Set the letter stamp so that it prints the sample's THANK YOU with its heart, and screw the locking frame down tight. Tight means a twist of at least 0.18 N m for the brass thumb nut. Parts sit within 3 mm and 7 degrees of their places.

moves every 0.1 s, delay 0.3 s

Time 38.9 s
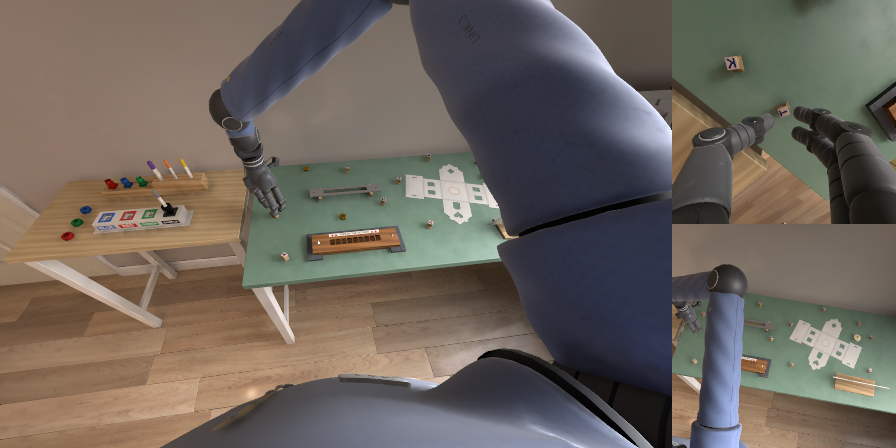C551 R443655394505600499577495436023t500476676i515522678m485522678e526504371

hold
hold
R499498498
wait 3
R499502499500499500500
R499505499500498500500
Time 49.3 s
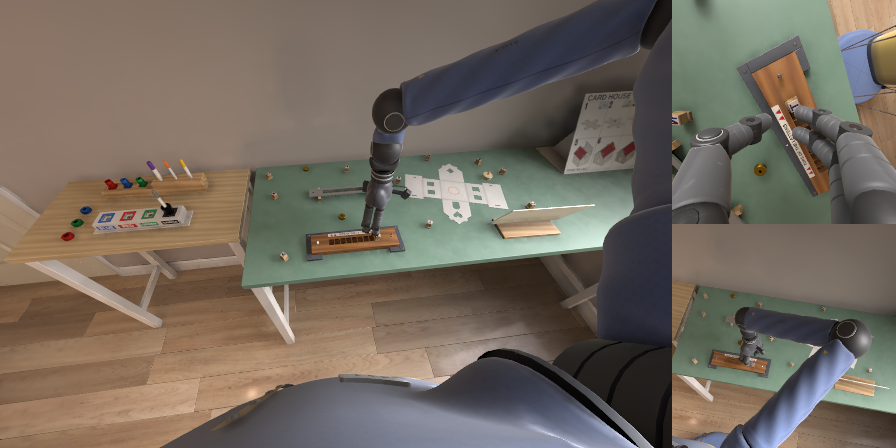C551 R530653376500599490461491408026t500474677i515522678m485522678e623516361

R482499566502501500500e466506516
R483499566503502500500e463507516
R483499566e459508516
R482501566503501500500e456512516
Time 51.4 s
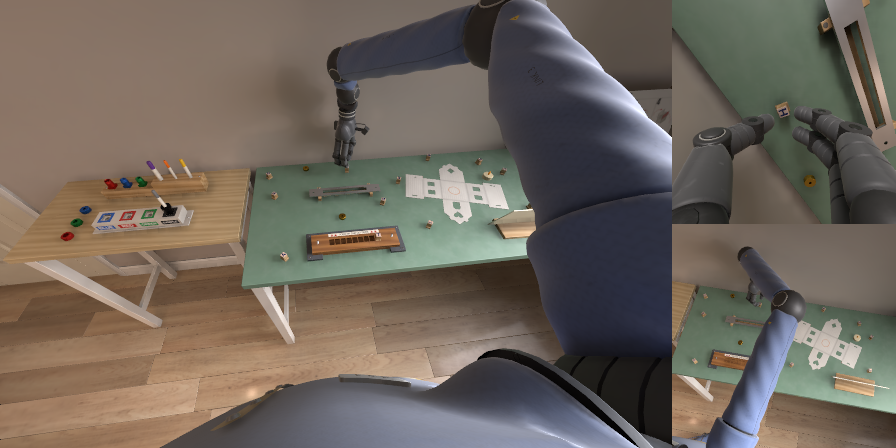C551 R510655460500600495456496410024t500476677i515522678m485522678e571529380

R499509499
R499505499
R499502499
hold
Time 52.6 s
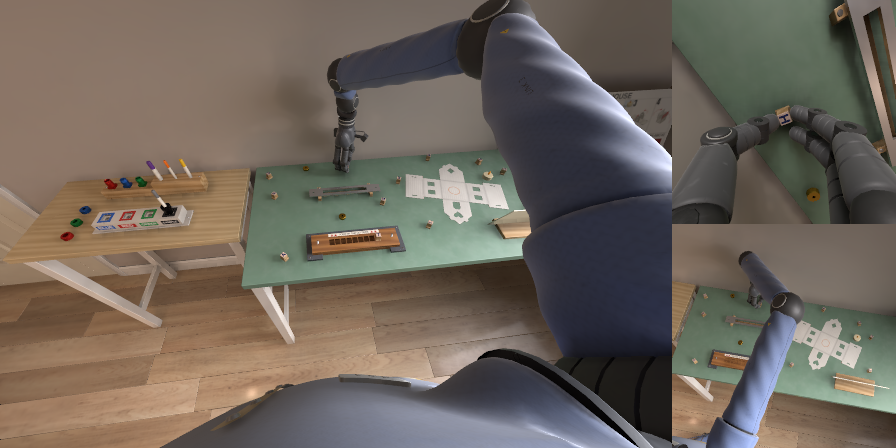C551 R510662460500600496457496410012t500483677i515517678m485518678e570533380

Rm500494500
hold
Rm500495500
Rt500503499i500498500m500499499
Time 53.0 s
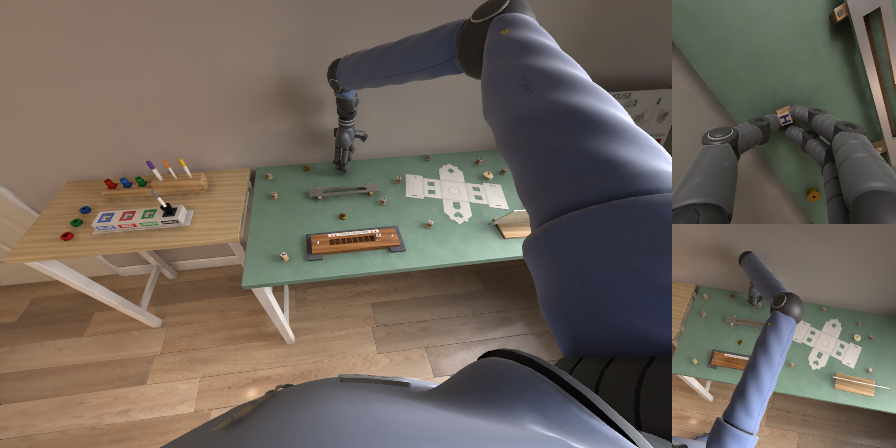C551 R510662460500600496457496410009t500484677i515517678m485513678e570533380

Rt500506498i500496499m500498498
Rt500508497i500494498m500497498
hold
Ri500492497m500497499
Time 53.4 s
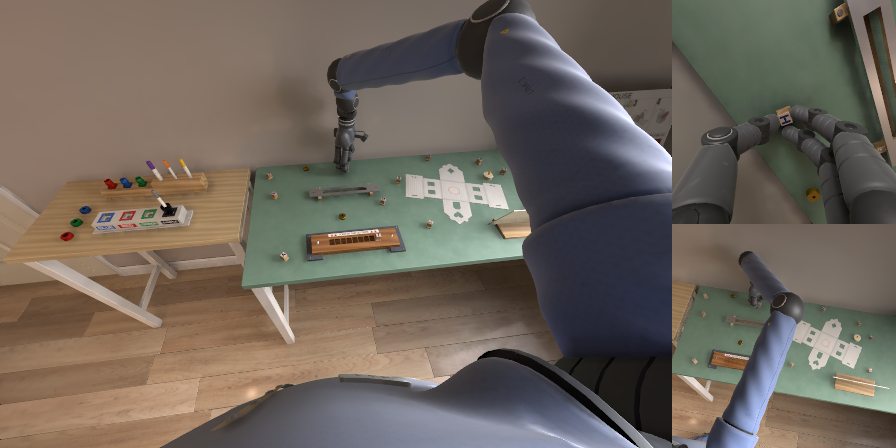C551 R510662460500600496457496410006t500484676i515517678m485508678e570533380

hold
hold
R500496498
R500493497
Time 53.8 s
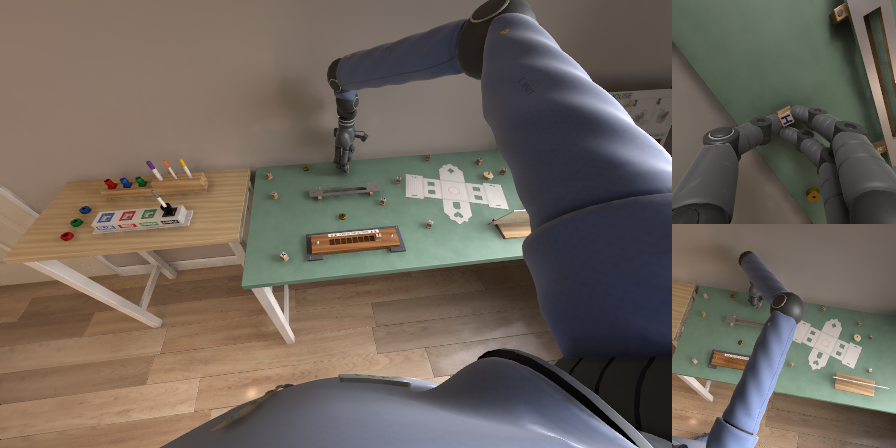C551 R510662460500600496457496410002t500487676i515517678m485505676e570533380

R501486492499500499500
R502479483
R504476467498499498500
R508477452497499497500e523478493
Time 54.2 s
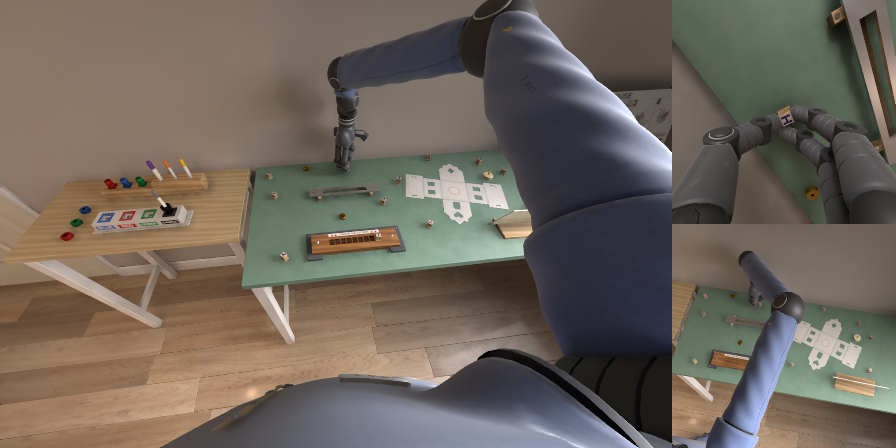C551 R510660459500600496457496410002t500486676i515517678m485505676e571533380

R510484442496499496500
R510491437495499495500
R510496435495499495500
R510498434495499495500e516494495
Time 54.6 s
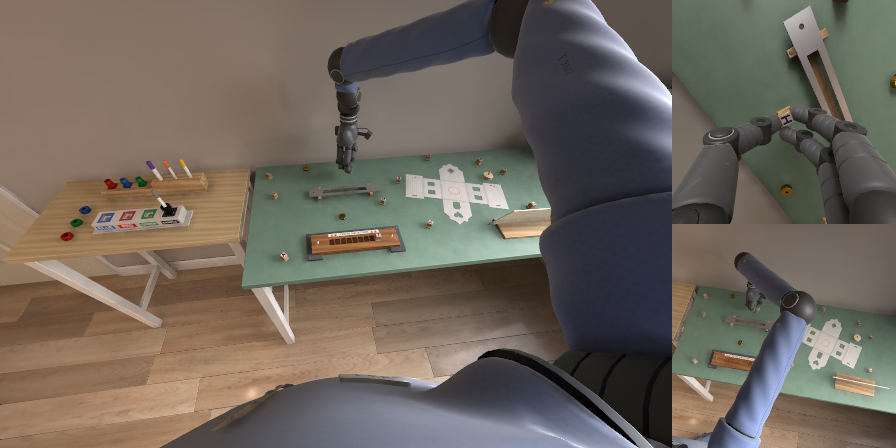C551 R513651443504600494458496409002t500486676i515517678m485505676e580524378

R511499434495499495500e514494495
R511499434494499494500e513497496
R511499434494499495500e510501497
R510499435495499495500e504490496
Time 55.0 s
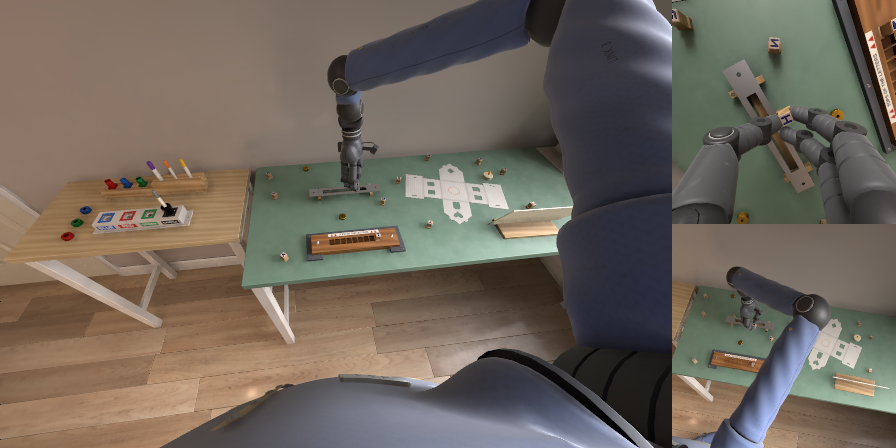C551 R517650415511599488459494409002t500487676i515517678m485505676e591519374

R510499437495499495500e497483496
R509499441495499495500e498490498
R507502454496499496500e500501500
R504506468497500497500e499506502
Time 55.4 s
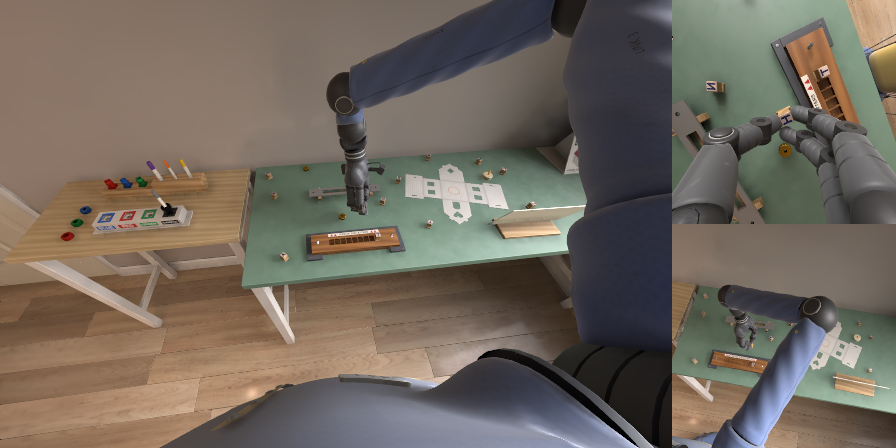C551 R522650387518597483460491409002t500487676i515517678m485505676e597515372

R502509483
R500509494
R499506498498500500500
R499502498
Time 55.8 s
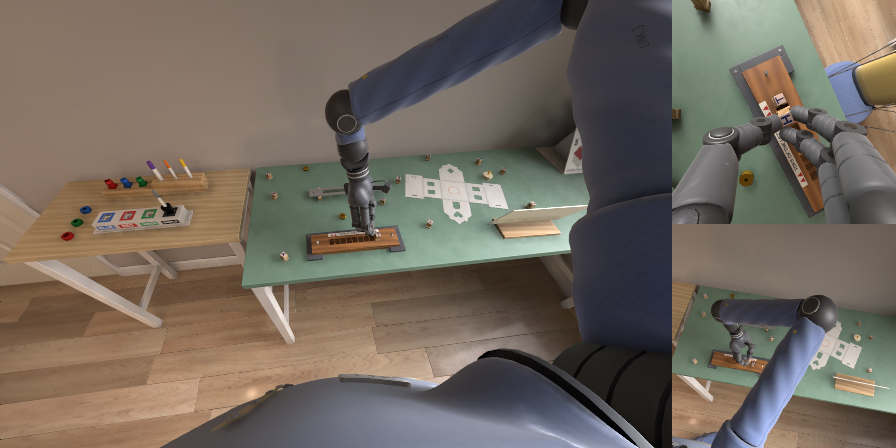C551 R526652370523595479460490409002t500487676i515517678m485505676e596512371

R499500499500500500500
hold
hold
hold
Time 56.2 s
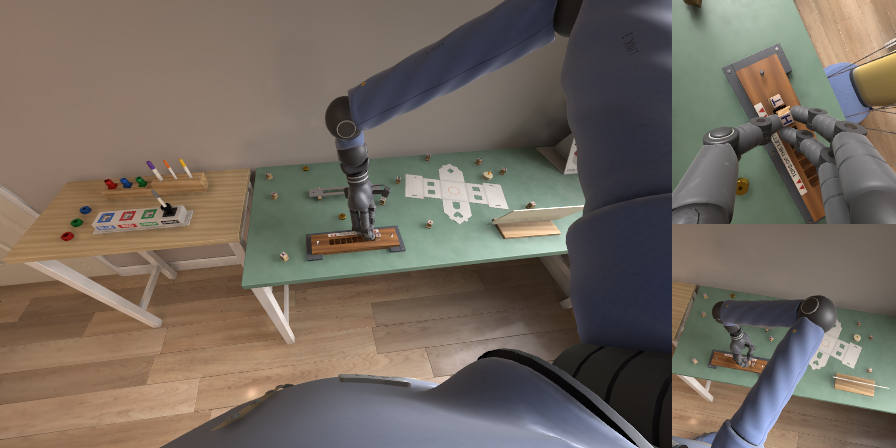C551 R526655369523595478460488409002t500487676i515517678m485505676e596515372

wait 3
Rt500504499i500491497
hold
R501500499
R503502499501500501500
R503503499501500502500
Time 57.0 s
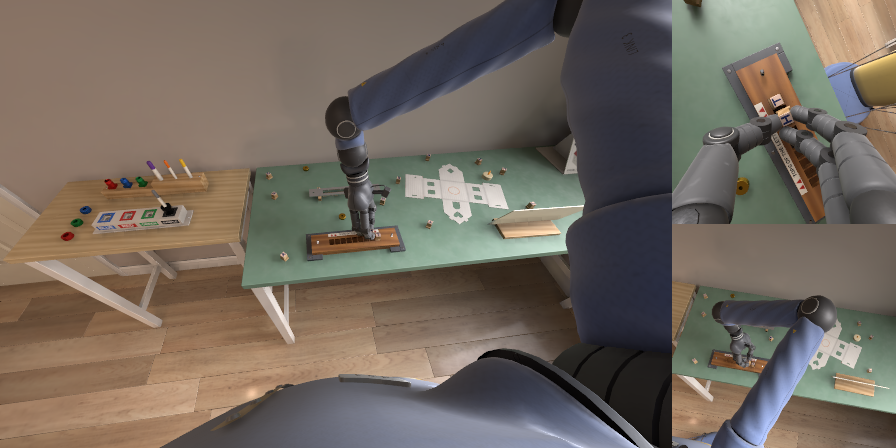C551 R526655369523595478460488409002t500486676i515517678m485505676e596515372

R502502499
R500502499
R499502499
R499502499
